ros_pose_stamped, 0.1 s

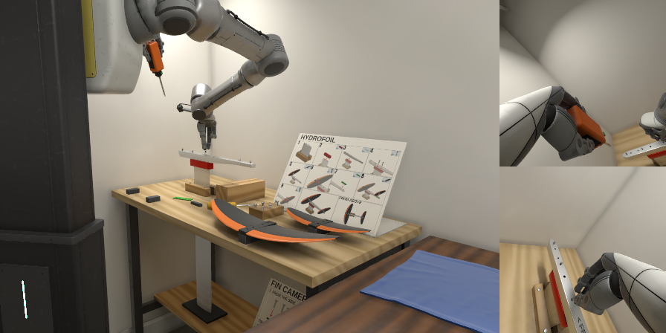R 705 -147 201, 5 0 -100, 100 3 5, 3, tips 17 42 134, 26 60 135, 7 61 136, -11 44 69. L 638 31 553, 38 -10 -92, -82 42 -39, 36, tips 14 -23 134, 25 -74 135, 7 -75 135, -11 -68 131. Base. Camera -829 -554 391, 97 14 -17, 15 -99 0
right_pose: {position: {x: 0.7052, y: -0.1465, z: 0.2013}, orientation: {x: 0.695, y: 0.719, z: 0.018, w: 0.019}}
right_gripper: {position: 0.0026}
right_thumb: {thumb_x: 0.0171, thumb_y: 0.0420, thumb_z: 0.1341}
right_index: {index_x: 0.0259, index_y: 0.0604, index_z: 0.1355}
right_middle: {middle_x: 0.0068, middle_y: 0.0612, middle_z: 0.1357}
right_ring: {ring_x: -0.0108, ring_y: 0.0436, ring_z: 0.0693}
left_pose: {position: {x: 0.6376, y: 0.0314, z: 0.5530}, orientation: {x: -0.516, y: 0.832, z: -0.145, w: 0.140}}
left_gripper: {position: 0.0359}
left_thumb: {thumb_x: 0.0140, thumb_y: -0.0227, thumb_z: 0.1342}
left_index: {index_x: 0.0249, index_y: -0.0743, index_z: 0.1353}
left_middle: {middle_x: 0.0066, middle_y: -0.0753, middle_z: 0.1352}
left_ring: {ring_x: -0.0113, ring_y: -0.0683, ring_z: 0.1307}
base: {forward: 0.0000, left: 0.0000, turn_left: 0.000}

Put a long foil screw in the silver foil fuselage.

right_pose: {position: {x: 0.7053, y: -0.1467, z: 0.1981}, orientation: {x: 0.695, y: 0.719, z: 0.019, w: 0.019}}
right_gripper: {position: 0.0004}
right_thumb: {thumb_x: 0.0179, thumb_y: 0.0449, thumb_z: 0.1332}
right_index: {index_x: 0.0256, index_y: 0.0591, index_z: 0.1351}
right_middle: {middle_x: 0.0068, middle_y: 0.0590, middle_z: 0.1348}
right_ring: {ring_x: -0.0108, ring_y: 0.0436, ring_z: 0.0697}
left_pose: {position: {x: 0.6373, y: 0.0316, z: 0.5539}, orientation: {x: -0.516, y: 0.832, z: -0.145, w: 0.141}}
left_gripper: {position: 0.0212}
left_thumb: {thumb_x: 0.0150, thumb_y: -0.0607, thumb_z: 0.1212}
left_index: {index_x: 0.0236, index_y: -0.0561, index_z: 0.1293}
left_middle: {middle_x: 0.0065, middle_y: -0.0610, middle_z: 0.1299}
left_ring: {ring_x: -0.0110, ring_y: -0.0667, ring_z: 0.1302}
base: {forward: 0.0001, left: 0.0000, turn_left: 0.000}
